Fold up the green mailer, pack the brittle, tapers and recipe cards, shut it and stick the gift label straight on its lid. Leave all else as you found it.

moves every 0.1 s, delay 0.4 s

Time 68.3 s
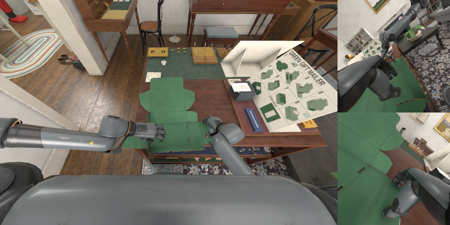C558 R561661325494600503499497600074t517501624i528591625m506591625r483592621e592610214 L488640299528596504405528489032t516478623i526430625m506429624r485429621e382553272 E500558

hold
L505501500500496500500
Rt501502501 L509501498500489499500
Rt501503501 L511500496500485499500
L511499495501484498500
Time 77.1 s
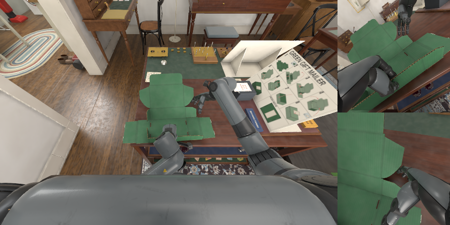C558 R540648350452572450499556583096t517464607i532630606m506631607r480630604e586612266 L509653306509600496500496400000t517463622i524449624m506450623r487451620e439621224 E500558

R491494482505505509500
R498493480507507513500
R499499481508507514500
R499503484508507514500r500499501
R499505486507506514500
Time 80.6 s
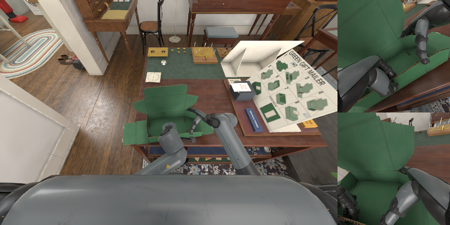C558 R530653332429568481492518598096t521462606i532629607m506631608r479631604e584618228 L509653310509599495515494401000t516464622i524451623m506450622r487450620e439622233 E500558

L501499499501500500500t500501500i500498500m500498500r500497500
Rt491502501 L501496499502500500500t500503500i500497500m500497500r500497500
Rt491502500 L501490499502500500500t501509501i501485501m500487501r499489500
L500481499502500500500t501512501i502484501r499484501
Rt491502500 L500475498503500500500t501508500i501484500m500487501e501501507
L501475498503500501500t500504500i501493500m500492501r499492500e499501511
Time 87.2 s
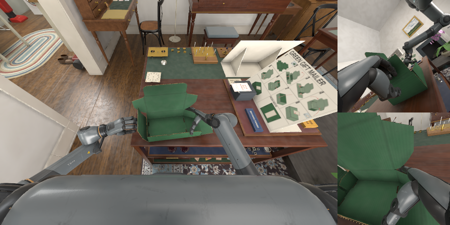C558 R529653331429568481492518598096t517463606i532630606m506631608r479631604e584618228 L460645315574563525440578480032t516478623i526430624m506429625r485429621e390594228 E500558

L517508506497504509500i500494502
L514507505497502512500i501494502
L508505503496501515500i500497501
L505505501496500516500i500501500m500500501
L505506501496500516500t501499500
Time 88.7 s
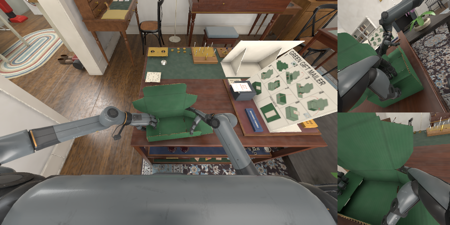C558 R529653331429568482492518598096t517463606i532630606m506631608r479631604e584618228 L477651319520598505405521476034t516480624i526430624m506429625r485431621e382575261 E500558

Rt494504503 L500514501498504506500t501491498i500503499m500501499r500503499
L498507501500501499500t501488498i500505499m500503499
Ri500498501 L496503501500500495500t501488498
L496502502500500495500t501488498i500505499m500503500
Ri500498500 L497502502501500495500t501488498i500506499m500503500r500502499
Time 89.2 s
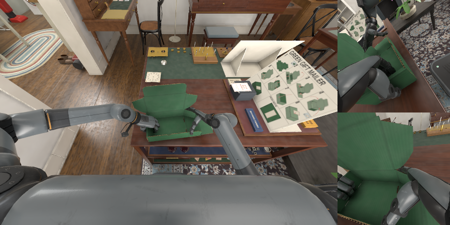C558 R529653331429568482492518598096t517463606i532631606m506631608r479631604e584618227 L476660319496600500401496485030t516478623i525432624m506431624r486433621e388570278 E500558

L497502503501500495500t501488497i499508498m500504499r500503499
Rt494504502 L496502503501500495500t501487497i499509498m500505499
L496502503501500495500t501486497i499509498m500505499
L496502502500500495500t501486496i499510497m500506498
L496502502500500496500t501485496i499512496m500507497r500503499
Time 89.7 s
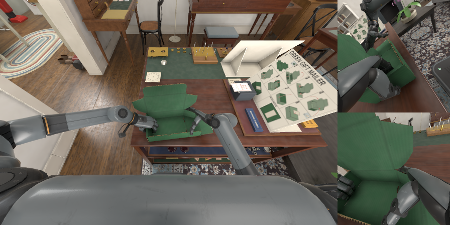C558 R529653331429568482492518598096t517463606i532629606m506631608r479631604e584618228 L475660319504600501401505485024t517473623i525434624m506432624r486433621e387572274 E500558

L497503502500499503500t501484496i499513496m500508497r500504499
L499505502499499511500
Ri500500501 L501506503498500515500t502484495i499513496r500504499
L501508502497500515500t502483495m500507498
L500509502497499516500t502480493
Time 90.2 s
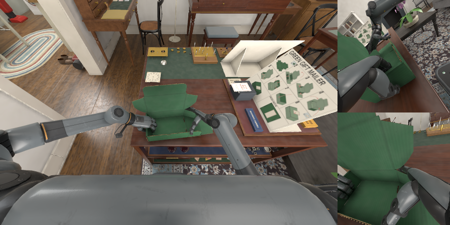C558 R529653331429568482493518598096t517463606i532629606m506631608r479631604e584618228 L474660319510600501402510486019t516469622i525435624m506434624r486434620e386575270 E500558

L499510502497499515500
L497511502498500510500t502476492
L496510502499500505500t502474491
L495509502t503472490i499510497r500500501
hold
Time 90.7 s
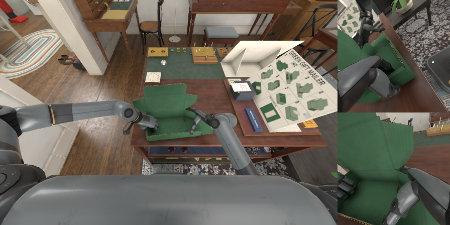C558 R529653332429568482493518598096t517463606i532630606m506631608r479631604e583618228 L475661320484599498402484486018t516472623i525439623m506436623r486437619e392567285 E500558

Lm500505499r500501500
hold
hold
Ri500498501
hold
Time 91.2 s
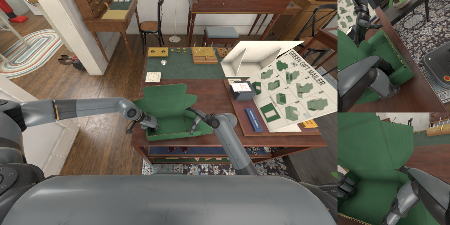C558 R529653332429568482493518598096t517463606i532630606m506631608r479631604e583618228 L474661320481598497403481486013t516469623i525441622m506439622r486437620e392567286 E500558

hold
hold
hold
R501501503496501500500
R503496506491502499500
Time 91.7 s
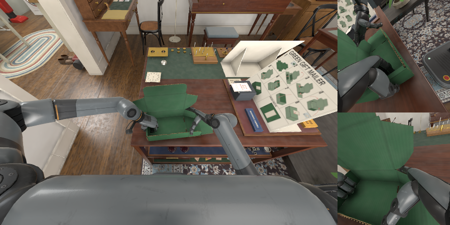C558 R529653332429568482493518598096t517463606i532630606m506631608r479631604e583618228 L474661320480598497403480485011t516468622i525442622m506440622r486438620e393567286 E500558

R511487516488501499500t497503502
R518479525486500500500t502499500i500501500
R520479532489500500500t505497499 Lt503481493i499511497m500505499r500501500
R519483533494500499500t505497498i500501499
R512491522
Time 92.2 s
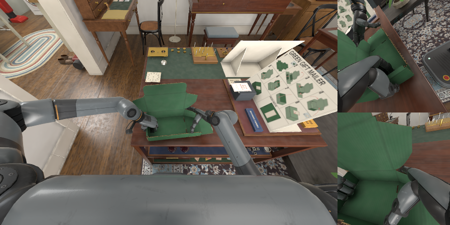C558 R531650334429566475495530595096t511466608i532629607m506631608r480631604e585618234 L474661320480598497403480485005t517463621i524443622m506441622r486438620e393567286 E500558

Lr500501500
R500501501500500500500
hold
hold
Rt500501502i500497504m500499501
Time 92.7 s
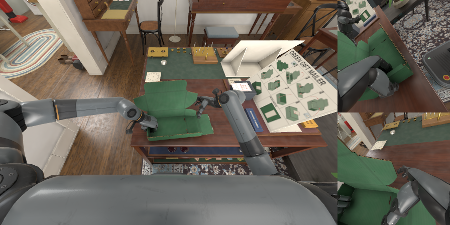C558 R538642345430563468495541591096t517464607i532630606m506631608r480631604e588616249 L474661319480598497403480486005t517464622i524444622m506442623r486439620e392567285 E500558

Rt500508507i499494507m500494506r500496504
Rt500516512i498482514m500487511r501489510
Rt500519512i498480513m500485512r502485512
Rt500515508i498486509m500483511r502485511
Rt500509504i499491504
Rm500492504r501491505
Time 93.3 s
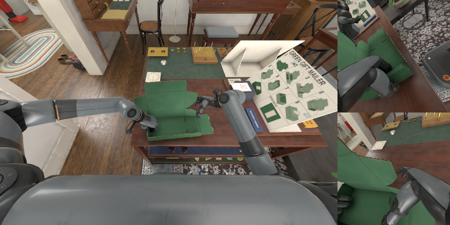C558 R538642345430563468495541591096t517468611i531626611m506628611r480629606e588616250 L474661320480598497403480486005t517464622i524444622m506442623r486440620e393567286 E500558

hold
R503501502t500504501i499492502m500496500r501493502 L499506501500500500500
R520494505505497497500t500508502i499487502m500491500r501490501 L498506500500500497500
R535487504511493493500t500512502i498484502m500489500r501488500 L498506500501500493500
R523483487513491492500t500515501i499487500m500488500r501489500 L498506500501500492500t502479493i499512496m500506498r500501500
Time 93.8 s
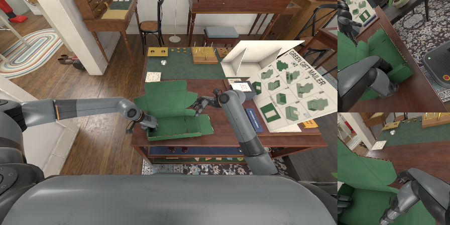C558 R538642345430563468495541591096t517486622i529606623m506608625r482610620e588616249 L474661320480598497403480485005t517464622i524444622m506442623r486440620e393567286 E500558

R501482467513491492500t500512500i499490500m500488500r501489500 L497506500501500491500
R483484458513491492500t500510500i499490500m500488500r501488500 L497506500501501491500
R472488457512491492500t500511500i499489500m500488500r501489500 L497506500502500492500
R464492461512491492500t500512500i500496500m500488500r501489500 L498507501501500495500
R460495466512491492500i500496500m500495500r500495500 L499507501500500498500i499513494m500507496r500501500
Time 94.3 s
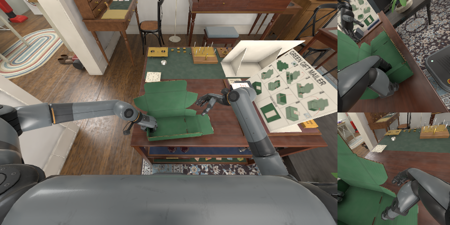C558 R548636342439575472489527596073t517502624i527588625m506594625r483594621e595613242 L474661319490599498402490485004t516464622i524444623m506443623r486440620e389569280 E500558

R455497473512491492500t500502500m500495500r500495500
R451499479512491493500t500498500i500499500m500499500r500497500
R449501484513491493500t500503499i500497499m500497499
R448505487513491492500t500502500i500499500m500499500
R448509487512491492500t500503500i500498500m500499500
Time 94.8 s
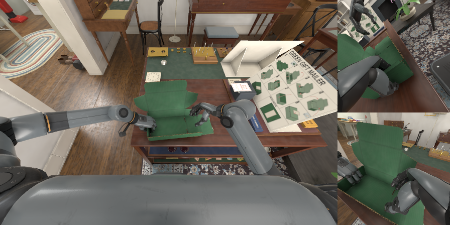C558 R531630321457589484475505597045t517517624i526577625m506579625r485579621e594613226 L474661320500600500401500485004t516463622i524444623m506442623r486440620e387571276 E500558

R449512486512492492500t499500500i500501500
R451515485513492493500
R452519484513491493500
R453521483513491492500
R457521483512491493500
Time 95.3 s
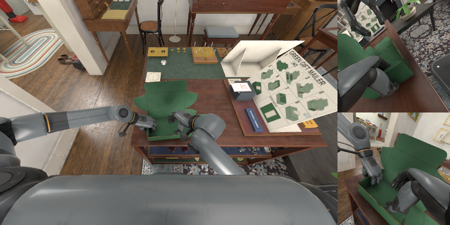C558 R504632312472596500459488590041t517518624i526575625m506576625r485577621e584617228 L474661320500600500401500485004t516463622i524444623m506442623r486440620e387571276 E500558

R474520490507494496500
R492519498
R500516501 Lt503482493i499514494m500508496r500502500
R501515502
R501514502
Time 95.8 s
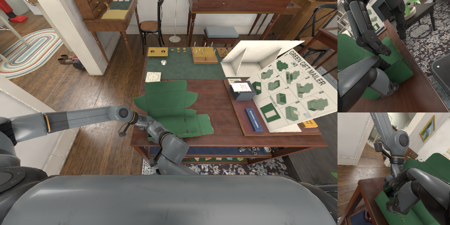C558 R481641304484597519444476579042t516518623i526576625m506576625r485577621e575620228 L474661320500600500401500485004t516463622i524444623m506442623r486440620e387571276 E500558

R502517502r500503500
R502520502
R502523502m500500503
Rr500504500
R503522502m500499504 Lr500503499
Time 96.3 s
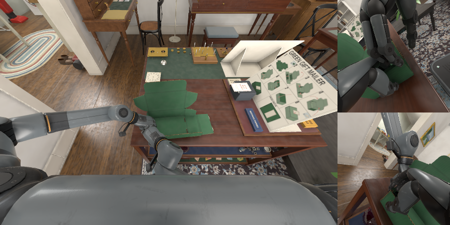C558 R478646303483596523442472577042t516518623i526576625m506576623r485574621e575620226 L474662320500600500401500485004t516463622i524444623m506442623r486441620e387572276 E500558

hold
Rr500505501
Rm500499505
hold
Rm500499506
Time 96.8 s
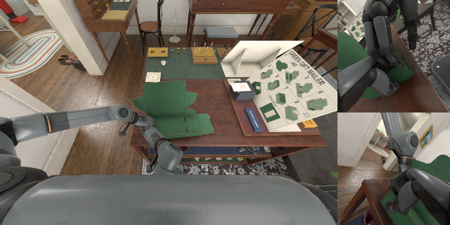C557 R478646304482595525443469576042t516518623i526576625m506576622r485574621e575620226 L473662320500600500401500485004t516463622i524444623m506442623r486441620e387572276 E500558

Rr500505500
R503520502m500500506
R503513504
R502503505
R502495507m500502504r499506500
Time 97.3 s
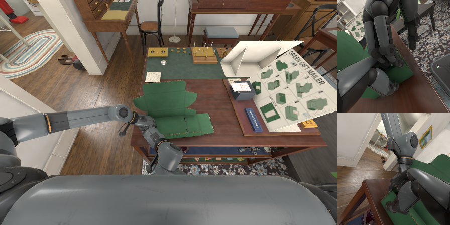C557 R478646304482595525443469576041t516518623i526576625m506575623r485575621e575620226 L473662321500600500401500485004t516463622i524444623m506442623r486441620e387572276 E500558

R504487508497500498500t500502500i500498500m500497501r500501500 L499505500
R520480512499498500500t500505500i500495500m500497498r500497500
R540481515500496502500m500496496r500496500 L499504499
R550483515502495503500t501502500i500499500m500498497 L499503499t503483494m500509495
R552484515502495503500t501505499i500499499m500498498r500498500
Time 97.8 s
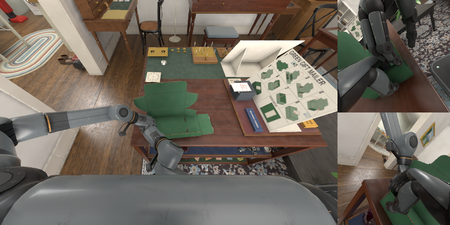C558 R478644303484596521442473577041t516518623i526576625m506574628r485575621e574620227 L474661320500600499401500485004t516463622i524444623m506442623r486441620e388572276 E500558

R552488514502495503500t501500500i500499500m500500499 L499503502500503500500
R552492512502494503500t500503500i500497500m500499500 L498503504500506500500
R553497510502494503500t500506499i500496500m500499500 L498503506500507500500
R554501510502495502500t500507499i500496499m500498500 L499503507500507501500
R554505511502495502500t500498500i500502500m500501500 L499503505500505505500
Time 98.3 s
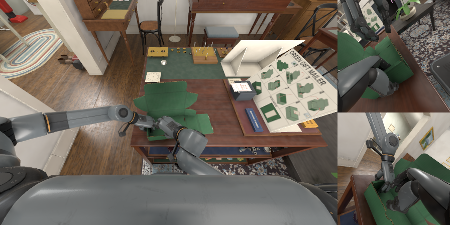C558 R501633311478595523437469571030t517524623i526571624m506570624r485571621e599610229 L474661320500600500401500486004t516463622i524444623m506442623r486441620e387572275 E500558

R553508512502495503500i500503501m500502501 L501504502499502510500
R552511514503495503500 L502506501499500513500
R550513517503495503500 L501506501500500513500
R549515521502495503500 L500506501500500509500
R548517525502495503500e506455539 Lt502481493m500506497e503497505
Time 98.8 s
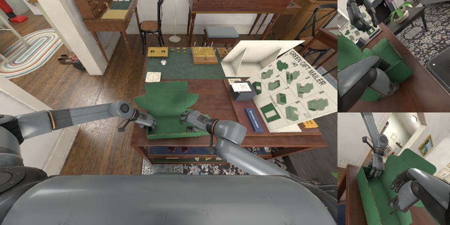C558 R530632317471593524431462562025t517527623i526569624m506569624r485571621e625579230 L473662322495600500400495497004t517464622i524443623m506443622r486443620e390571281 E500558

R545519530503495503500e500481534 Le500498501
R538522533502494502500
R524524539502494502500
R510525545502494503500
R492525543502494503500
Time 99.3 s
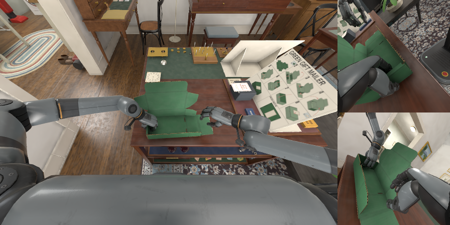C558 R556638328463589525428455553030t517524623i526571625m506571625r485571621e630555247 L474662322480598499402480496004t517465623i524444623m506444622r487444619e394568287 E500558

R476524537502495502500
R462522522502495502500
R455517507503495502500
R469511500
R489504500
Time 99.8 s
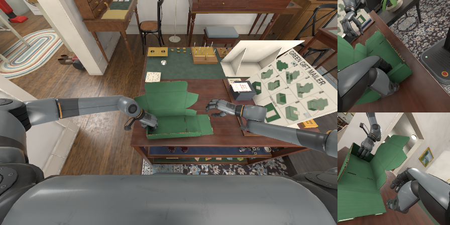C558 R562651349455586524425449542030t517524623i526571625m506571625r485571621e622572267 L473662322480598499402480496004t517465623i524444623m506444622r487444619e394568287 E500558

hold
hold
hold
Lt501480493
R499501500
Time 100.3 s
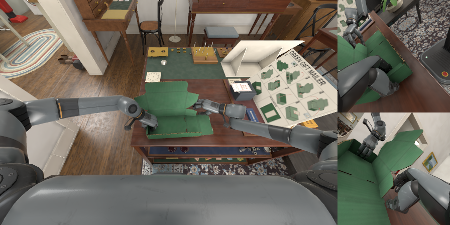C558 R547656353452584524424446537030t517524623i526571625m506571625r485571621e618579271 L474662323480598500402480496004t517465623i524444623m506444622r487444619e394568287 E500558

hold
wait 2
R498502500500496500500
R498502498500493500500
R500502490499496500500
R502503479499500499500
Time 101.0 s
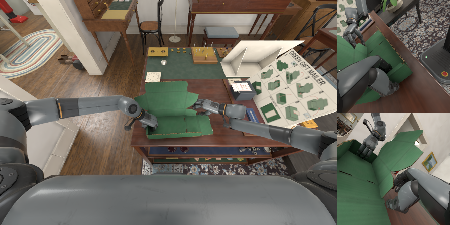C558 R547656353452584524424446537030t517524623i526571625m506571625r485571621e618578271 L474662323480598499402480496004t517465623i524444623m506444622r487444619e394568287 E500558

R498502470499502499500
R489502467499502499500
R478502470499503498500
R470502476499503497500
R464501485498503496500
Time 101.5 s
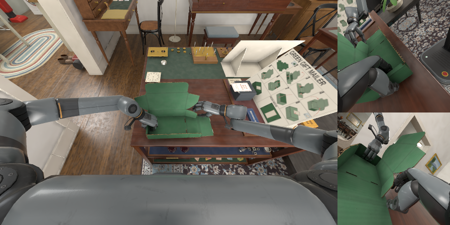C558 R547656345451585521422447533030t517524623i526571625m506571625r485571621e621576266 L474662323480598500402480496004t516465623i524445622m506444622r487443620e394568287 E500558

R462500494498503495500
R465500501497503495500m500501500 Lt503479492m500505498
R470500506497502495500
R476500510498502495500
R481501512498502495500
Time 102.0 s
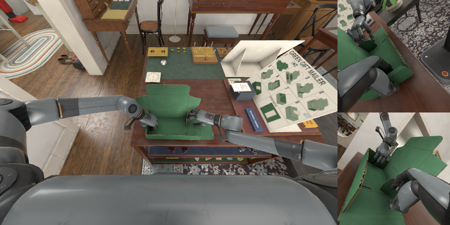C558 R533656333457588521422452539030t517524623i526570625m506569625r485571621e621581260 L473662323480598500402480496004t515466623i524446622m506444622r486443620e394568287 E500558

R486502511498502497500r500502501
R492502509499501498500
R504500500500497500500
R513499491501493502500r500502500
R517499487501491503500
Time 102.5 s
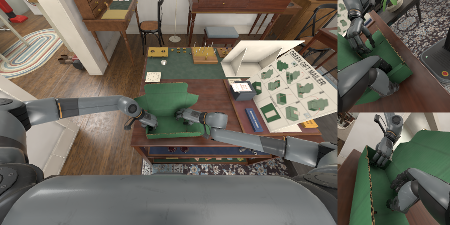C558 R520656336466592519420461545031t517523623i526570625m506571625r485570621e616585267 L473662323480598500402480496004t516466623i524445622m506445622r487444619e394568287 E500558

R517499485501491503500
R517500484501491503500
R518500482501491504500r500499500
R519500481500492504500
R521501481500492503500
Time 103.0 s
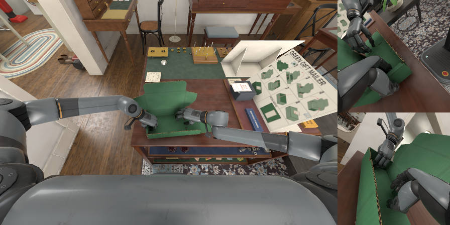C558 R524655333463591517416459537031t517523623i526570625m506571625r485572621e620577268 L473662323480598500402480496004t516466623i524445622m506445621r487444619e394568287 E500558

R533501490501493503500
R547502499500494503500e506477500
R554502500500494502500e505479500
R554502496500494502500
R545503482500494502500 Li499513494m500503499
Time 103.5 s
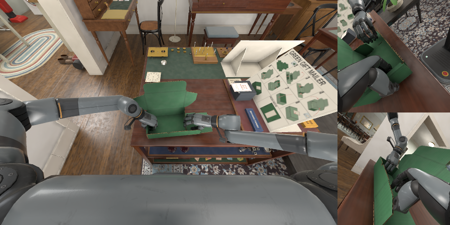C558 R535654323455588512414453522031t517523623i526570625m506571625r485571621e624568265 L473662323480598500402480496004t516466623i524445622m506445621r487444619e394568287 E500558

R532503467500493502500
R512503457500494502500
R493503455499494503500
R471504468499494503500
R459505484500494502500
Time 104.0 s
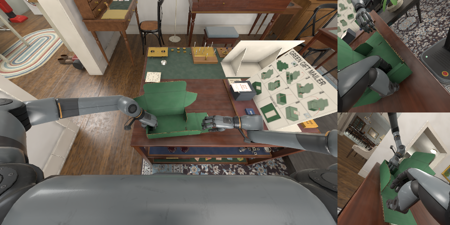C558 R561655317450586508415449512031t517523623i526570625m506571625r485571621e627560261 L473662323480598500402480496004t516466623i524445622m506445622r487444619e394568287 E500558

R470504495
hold
hold
R501501500
hold
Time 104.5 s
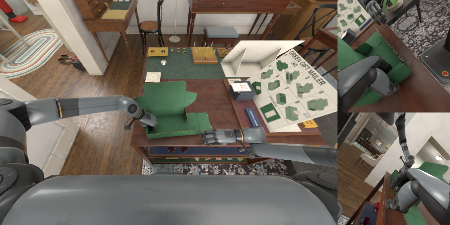C558 R551656300446584502416446503031t517523623i526570625m506571625r485571621e628562259 L473662323480598500402480496004t516466623i524445622m506445622r487444619e394568287 E500558

hold
R503502512
R506502524500499500500
R504502533500497499500e493504521
R500502539500496499500
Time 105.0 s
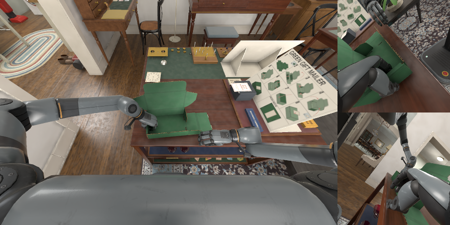C558 R550656300446584502416446503031t517523623i526570625m506571625r485571621e628562259 L473662323480598500402480496004t516466623i524445622m506445622r487444619e394568287 E500558

R490502540500495499500
R480502535500494498500
R472503526500493497500
R469502516500491496500
R472501509501491495500
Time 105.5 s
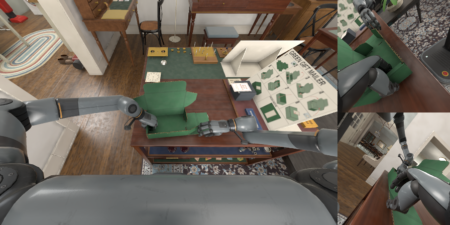C558 R551656316446584499416446499031t517523623i526570625m506571625r485571621e624565267 L473662323480598500402480496004t516466623i524445622m506445622r487444619e394568287 E500558

R477500504501493495500
R480500500501495494500
R480500497501495494500
R481501494501496495500
R482501492501497495500i500502500
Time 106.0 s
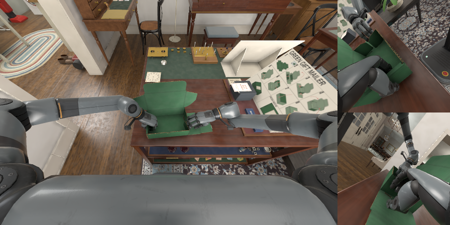C558 R536657325454588492413453484030t517523623i526570625m506570625r485571621e614570283 L473662323480598500402480496004t516466623i524445622m506445622r487444619e394568287 E500558

R486501491501498496500
R492501492i500502500
R502500496500503501500i500502500
R511500500499507503500
R515500502499508504500
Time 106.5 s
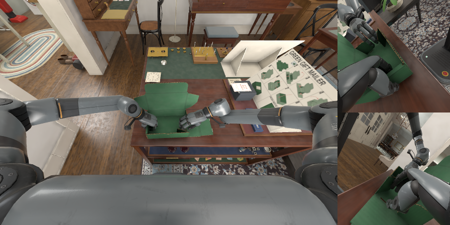C558 R526656322463592491410462478030t517523623i526570625m506571625r485571621e612568287 L473662323480598500402480496004t516466623i524445622m506445622r487444619e394568287 E500558

R517500502499508505500
R519500501499508505500
R522501501500508504500 L499505498499500499500
R524502501500508504500i500499500e511494484 L498505498499501493500
R525501501500508505500 L497505498500501487500
